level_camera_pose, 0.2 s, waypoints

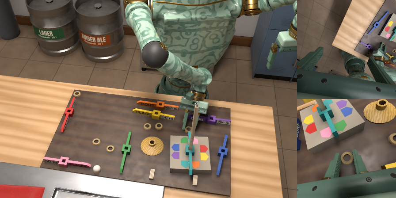R 160 1082 829, -23 71 -67, -95 0 32, 30. L 462 737 833, 0 100 0, -100 0 -9, 110. Base. Camera 1890, 0 74 68, 100 1 0
R540770457477571433405500532030 L615684458500600500400500491110 B500500500

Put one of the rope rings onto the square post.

R540768457478571433405500532023
